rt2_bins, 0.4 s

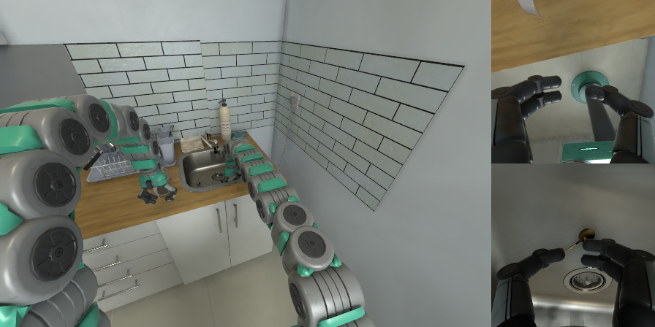R 883 -131 19, 16 3 -99, -36 93 -3, 21, tips 0 -19 130, 12 20 132, -12 18 131. L 603 183 241, 0 0 -100, -14 -99 0, 30, tips 0 25 130, 12 -23 131, -12 -23 131. Camera 35 -20 797, 78 -19 -60, -23 -97 0

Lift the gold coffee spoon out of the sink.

0 131 123 126 141 131 77 214 128 128 128 128 127 128 128 128 128 128 128 128 128 128 128 195 128 128 128 128 128 128 128 128 128
